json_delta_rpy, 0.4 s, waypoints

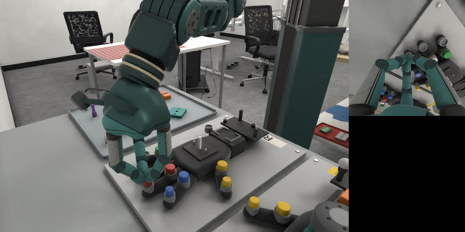R 303 559 72, 0 0 -100, -64 -77 0, 0, tips 0 -9 153, 7 4 154, -7 4 154. Base. Camera 211 845 332, 12 -88 -47, -99 -12 -3

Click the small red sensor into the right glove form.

{"arm": {"position": {"x": 0.2, "y": -0.8, "z": -9.8}, "thumb": {"thumb_x": 0.0, "thumb_y": 5.0, "thumb_z": -3.0}, "index": {"index_x": -7.0, "index_y": -4.0, "index_z": -4.0}, "middle": {"middle_x": 7.0, "middle_y": -4.0, "middle_z": -4.0}}}
